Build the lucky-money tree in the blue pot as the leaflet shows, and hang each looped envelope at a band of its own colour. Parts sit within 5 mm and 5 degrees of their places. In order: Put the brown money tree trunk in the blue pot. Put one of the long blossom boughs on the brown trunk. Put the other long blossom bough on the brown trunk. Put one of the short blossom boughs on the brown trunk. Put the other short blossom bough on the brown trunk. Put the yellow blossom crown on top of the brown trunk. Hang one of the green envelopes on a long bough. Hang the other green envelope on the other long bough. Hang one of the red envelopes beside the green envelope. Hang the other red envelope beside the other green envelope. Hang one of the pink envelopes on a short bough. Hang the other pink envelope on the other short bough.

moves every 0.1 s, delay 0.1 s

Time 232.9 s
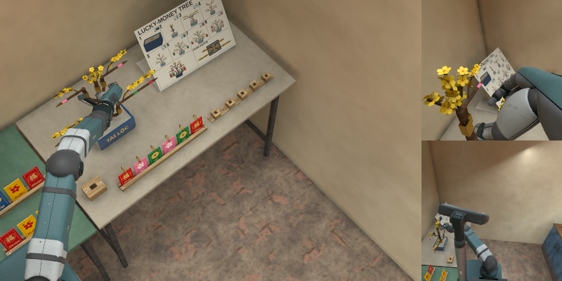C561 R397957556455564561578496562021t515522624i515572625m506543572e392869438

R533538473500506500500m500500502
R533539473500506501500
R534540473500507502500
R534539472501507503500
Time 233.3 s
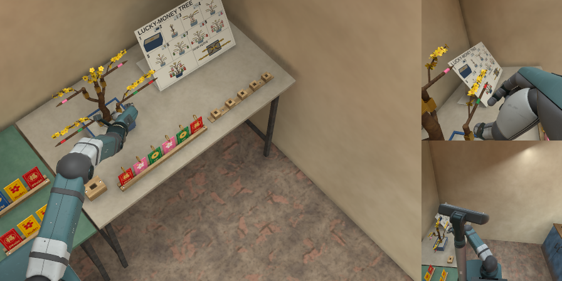C561 R410973544459564565583497555021t515522624i515572625m506543574e399876438

R535537472501508503500
R536536471500508502500
R536535472500507501500
R533533474500506500500
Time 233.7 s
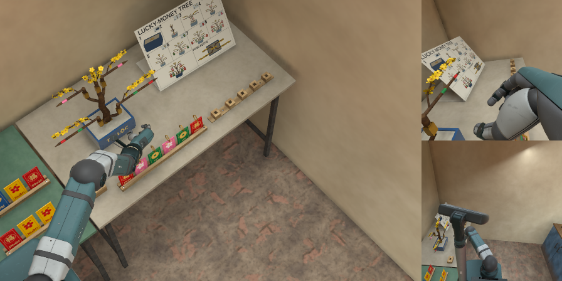C561 R427991531465562571590500544021t515522624i515572625m506543574e406885437

R530531476500506500500
R525527481500505500500
R518522487499504500500
R510512493
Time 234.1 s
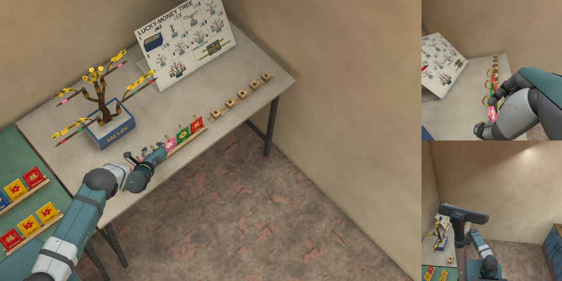C561 R436999523470562573592500538021t515522624i515572625m506543574e412894435

hold
hold
R501500500
R501500500
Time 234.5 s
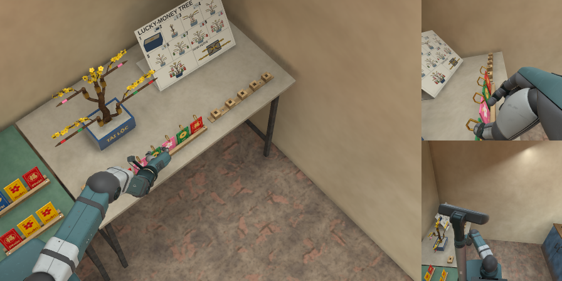C561 R438999522471562573593500537021t515522624i515572625m506543574e412895434

hold
hold
hold
R496505508501499500500t500505500i500495500
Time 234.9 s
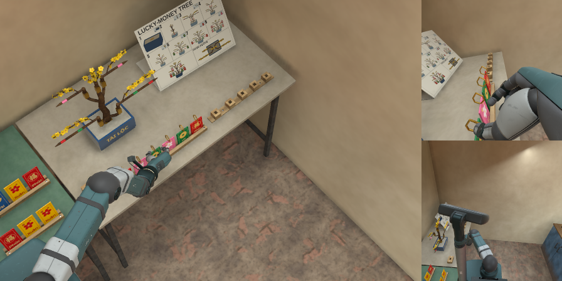C561 R438999522471562573593500537021t515522624i515572625m506543574e412895434

R493510515
R493510515501498500500t500505500i500495500
R494508512t500504500i500495500
R496507509500499500500t500504500i500495500
